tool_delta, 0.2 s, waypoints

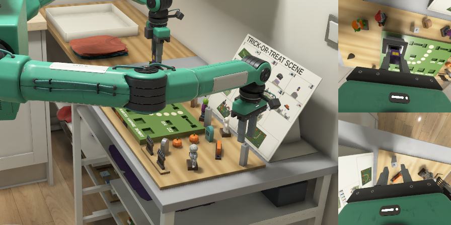R 264 797 1440, 0 100 0, -69 0 -73, 36. L -8 739 1889, 0 100 0, 41 0 -91, 25. Base. Camera 1709, 2 45 89, 100 -5 0

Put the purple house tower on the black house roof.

R500500500 L500500502500500500475 B500500500
